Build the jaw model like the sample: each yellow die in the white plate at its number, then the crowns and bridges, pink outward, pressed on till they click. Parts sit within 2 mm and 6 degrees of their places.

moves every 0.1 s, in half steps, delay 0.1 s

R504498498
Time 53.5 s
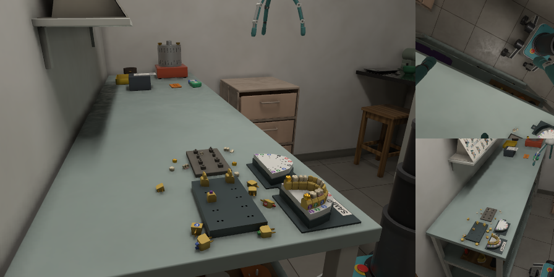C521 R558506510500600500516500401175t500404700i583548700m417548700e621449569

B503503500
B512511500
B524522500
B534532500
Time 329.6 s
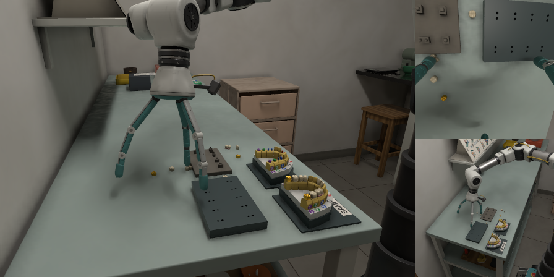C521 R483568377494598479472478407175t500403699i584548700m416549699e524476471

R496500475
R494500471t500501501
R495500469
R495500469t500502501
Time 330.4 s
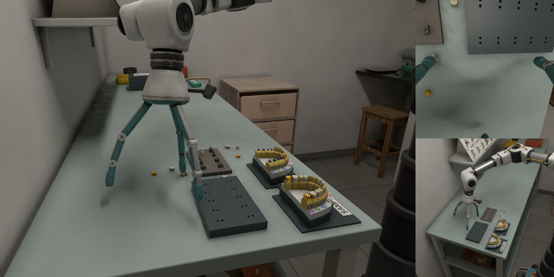C521 R480569369494598479472479407175t500403699i584548700m416549699e522477463

R495500469
R495500469
R493500468t500503501
R492500470
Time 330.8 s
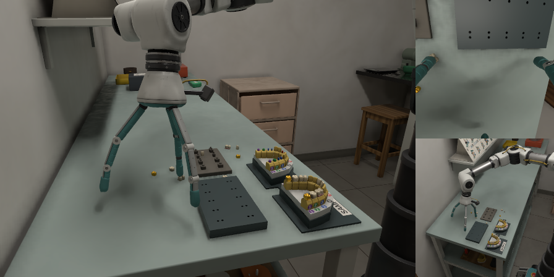C521 R479569364494598480472479406175t500403700i584548700m416549699e521478458

R493498468
R494498471
R495496476
Rt500502500
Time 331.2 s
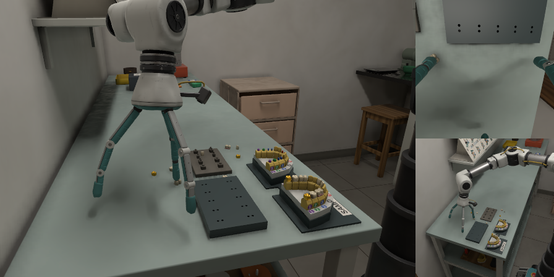C521 R478569360494598480472479406175t500404700i584548700m416549699e521478453

R499492493
R501490498
R501484498t500499500
R502480501t500498500
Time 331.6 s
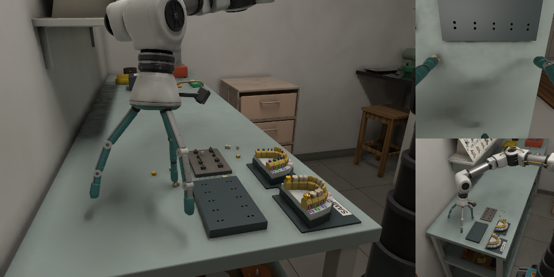C521 R477568359494598479472478407175t500406700i584548700m416549699e521478452

R506470510
R510462519
R510466519
hold
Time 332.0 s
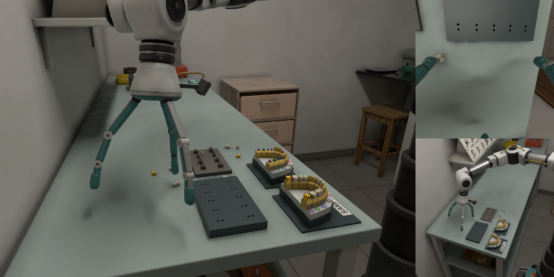C521 R478564361493597479472478407175t500404700i584548700m416549699e521476454

hold
hold
hold
hold
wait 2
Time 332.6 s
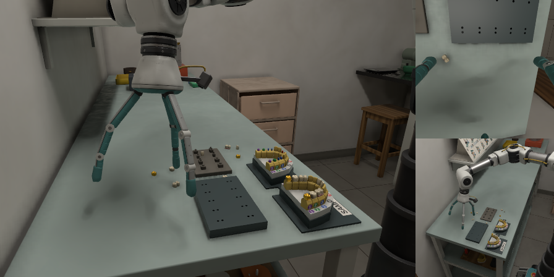C521 R478562362494598479472478407175t500404700i584548700m416549699e521475456

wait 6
R508484509t500502500i497498500m503498500
R515470522503500499500t500508500i493496500m508495500
R530460549504500500500t500511500i490494500m510494500
R544460576508500498500t500511500i490494500m510494500
R562466609511502497500t500510500i490494500m510494500
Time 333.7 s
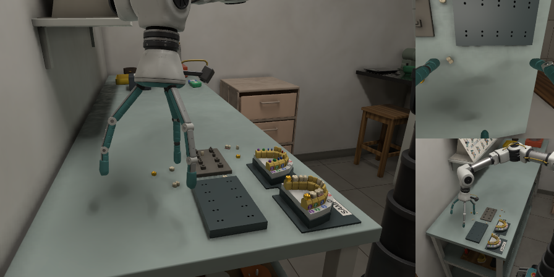C521 R480559365494598480472479406163t500412700i576544700m424544700e521473459

R574472632512502495500t500510500i491495500m510494500
R584482647515502495500t500510500i491495500m510494500e537468625
R588492653515502495500t500510500i490495500m510494500e547462628
R584502647515502495500t500510500i490494500m510494500
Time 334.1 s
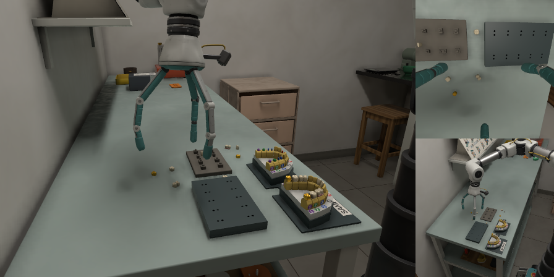C521 R490555383495599485471484406135t500426700i564537700m437536700e525468476

R579510637515502495500t500510500i490494500m510494500
R578520634515502495500t500510500i490494500m510494500
R580532638516502493500t500510500i490494500m510494500
R575544630513502494500t500510500i490494500m510494500
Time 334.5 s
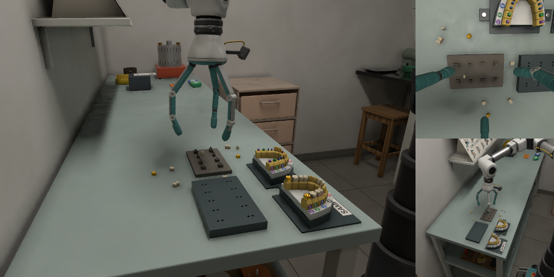C521 R502556406497600492469491405106t500439700i551530700m450529700e533464494

R568556615512502495500t500511500i490494500m510494500
R553562585509502496500t500511500i490494493m511494490
R534562554t500512491i490494482m511494480
R518548529505500499500t500512480i490494472m510494470
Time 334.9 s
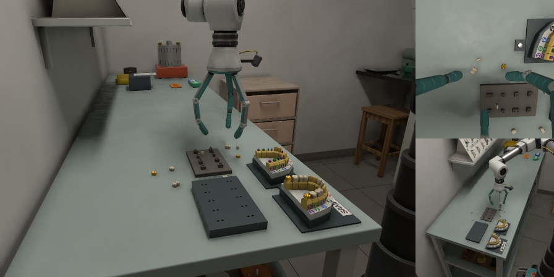C521 R512564425499600498468498405076t500453700i538522698m464521697e541466507

Rt500512470i491495476m508495478e485418473
R504512505t500511477i491495486m508495488e483412470
Rt500511488i491495495m508496497e463310412
Rt500511497i492495499m509495500e464286394
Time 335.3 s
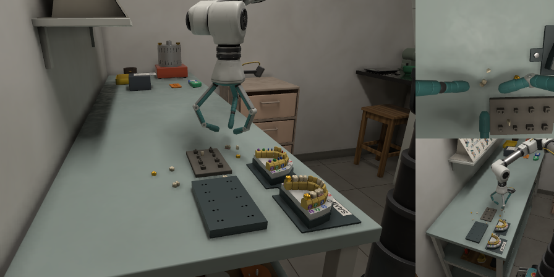C521 R515570429500600500468500405044t500470670i524514669m477513668e542467508

Rt500510500i495497500m504498500
Rt500505500i496498500m504498500
Rt500501499i498499499m502499499
Rt500505497i493496497m508496497
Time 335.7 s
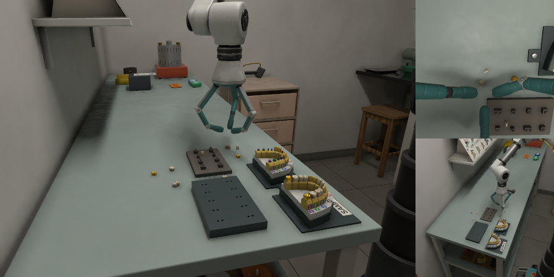C521 R515570428500600500469500405023t500482668i516509668m484509667e537442494

Rt500502499i498499499m502499499
Rt500505499i495497498m504498498
R504508498t500498502i503502502m496502502
R504528498e488514489
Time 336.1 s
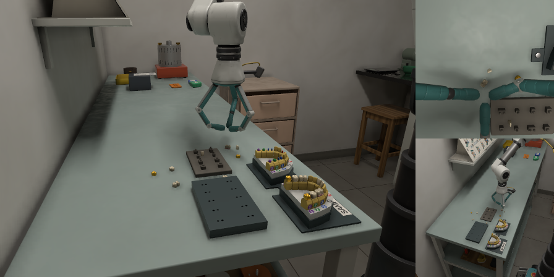C521 R514570430500600500468500405014t500486666i511507666m489507666e537440494

R503546499498500499500e485524487
R503558499e482534487
R502554501499500497500
R503544499
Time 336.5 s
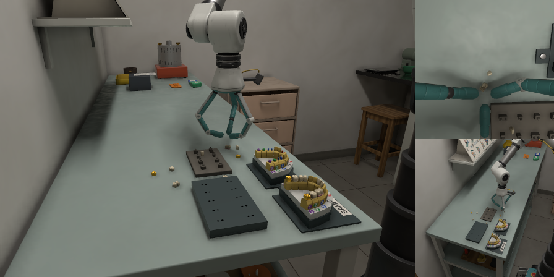C521 R514576429500600500468500405020t500484667i514508667m486508667e535443492

R500532500
R501520498
R503512499
R503506499
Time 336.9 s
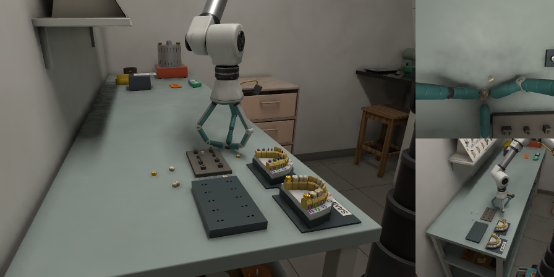C521 R514582430501600500468500405020t500484667i514508667m486508667e533447490

hold
hold
hold
hold
hold
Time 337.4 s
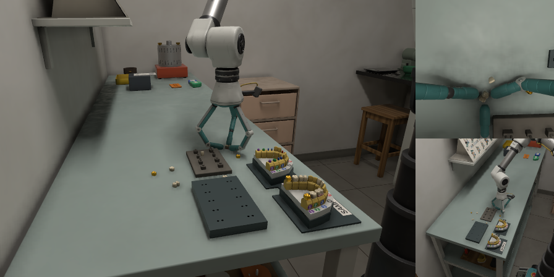C521 R514583430501600500468500405020t500484667i514508667m486508667e533448490

Rt500505500i496497500m504498500
hold
Rt500505500i496497500m504497500
Rt500505500i496498500m504497500
Rt500499500i499500500m504497500
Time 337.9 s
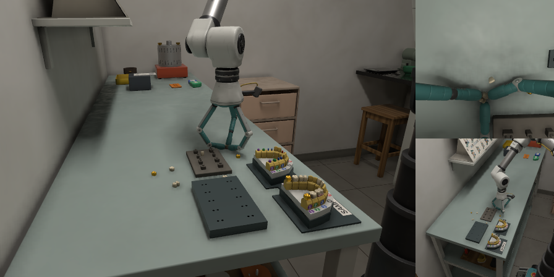C521 R514583430501600500468500405011t500489668i510506668m490506667e533448490

Rt500501499i498499499m502499499
Rt500504497i495497496m504498496
Rt500504498i496498498m502499498
hold
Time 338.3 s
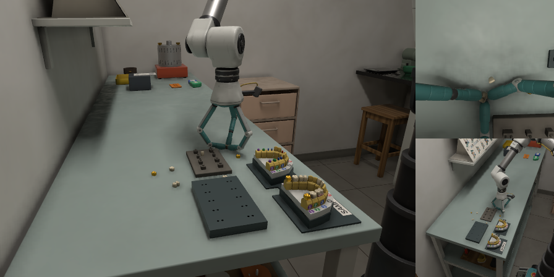C521 R514583430501600500468500405010t500489667i510506667m490506667e533447490

Rt500502499i497498498
Rm503498498
R502492497
R504486498
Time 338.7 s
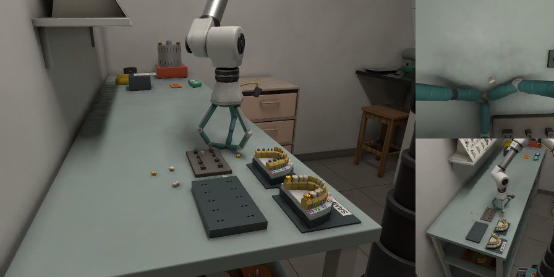C521 R514583430501600500468500405010t500489667i510506667m490506667e533447490

R504478498
R504472498i497497498
R504466498
R504470498
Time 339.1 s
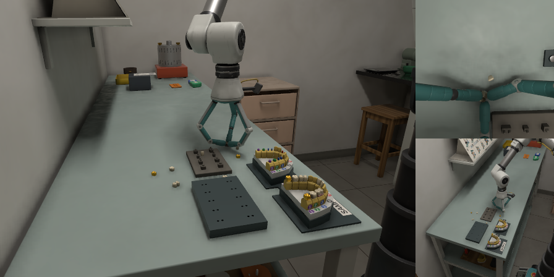C521 R515580430501600500468500405009t500490667i509505667m491505667e534446491

R503478499m503498498
hold
Ri496498498
hold
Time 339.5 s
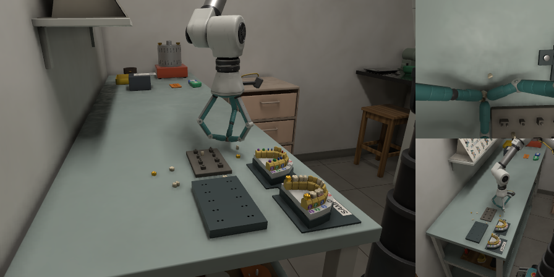C521 R515577430501600500468500405009t500490667i510505667m491505667e535444492

Rt500503499m504498498
hold
hold
R509480489501496503500i496497498
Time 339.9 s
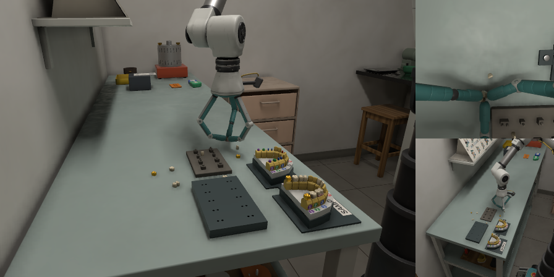C521 R515577430501600500468500405008t500490667i509505667m491505667e535444492

R515464478501490503500e508486507
R529448452497476501500e507506516
R544444426496462500500e502528517
R561448397492442498500e489560507
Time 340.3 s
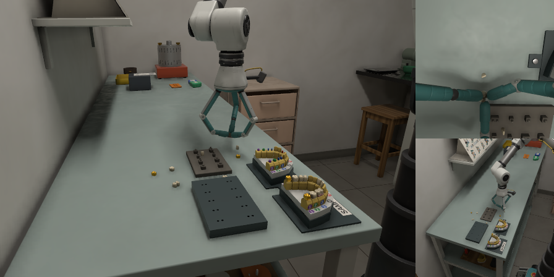C521 R517572426500600499475499403008t500490667i509505667m491506667e535443492

R572456373490428497500e473556478
R581468358489420499500
R585480351488416498500
R582492360488422500500
